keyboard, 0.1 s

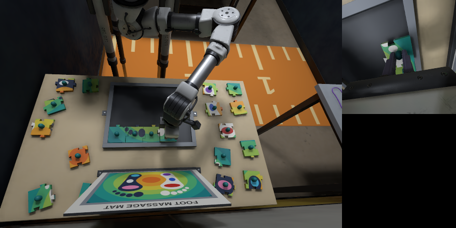R 69 663 239, 0 100 0, 0 0 -100, 16. Base. Camera 711, 11 89 43, 99 -12 0

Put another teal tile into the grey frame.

> f3 x16
